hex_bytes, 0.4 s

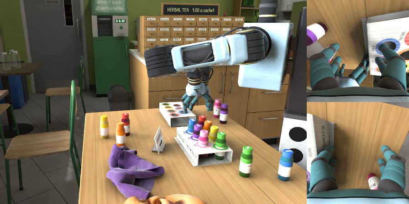R 232 415 1234, -1 99 17, 93 -6 37, 106, tips 19 -61 131, 19 61 132, -19 61 132, -19 -65 130. L 202 374 1130, 15 95 26, -99 16 1, 89, tips 19 55 131, 19 -50 131, -19 -51 131, -19 53 131. Base. Camera 436, 0 29 96, 100 0 0

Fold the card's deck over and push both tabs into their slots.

83988E65E8008008005BA7FF89E80080077480380077480480085E7F980C82169F8008008005D580080C80380089880180088980180077C800800800800
